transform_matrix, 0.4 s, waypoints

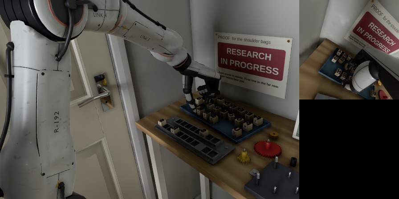R 682 -142 60, -1 0 -100, 75 -66 -1, 24, tips 21 34 177, 22 99 178, 9 61 105, -14 57 94, -30 55 84. Camera -93 -308 494, 80 39 -45, 36 -92 -15
matrix: 0.659 0.752 -0.011 0.682 0.752 -0.659 0.002 -0.142 -0.006 -0.009 -1.000 0.060; gripper: 0.024; thumb: 0.021 0.034 0.177; index: 0.022 0.099 0.178; middle: 0.009 0.061 0.105; ring: -0.014 0.057 0.094; little: -0.030 0.055 0.084

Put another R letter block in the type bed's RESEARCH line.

matrix: 0.659 0.752 -0.006 0.683 0.752 -0.659 -0.001 -0.143 -0.005 -0.004 -1.000 0.057; gripper: 0.023; thumb: 0.021 0.037 0.177; index: 0.022 0.097 0.178; middle: 0.009 0.062 0.106
